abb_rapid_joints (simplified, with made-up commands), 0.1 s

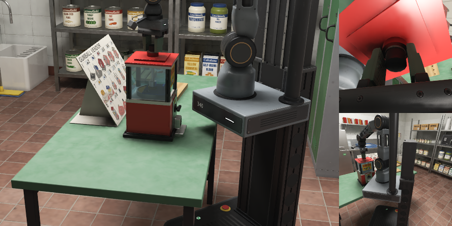R joints 30 -9 126 0 63 124, 325 -150 320, 0 0 -100, 45 -90 0, 35. Torso joints 491. Base. Camera 1156 1261 718, -50 -78 -37, -84 53 2
MoveAbsJ [29.6,-8.7,125.9,0.2,63.0,123.9], v10, fine, tool0;
g_MoveTo 34.8;
Set_torso [490.7];
Set_base [0.0,0.0,0.0];

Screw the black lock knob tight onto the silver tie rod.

MoveAbsJ [29.6,-8.8,126.0,0.1,63.0,124.2], v10, fine, tool0;
g_MoveTo 38.7;
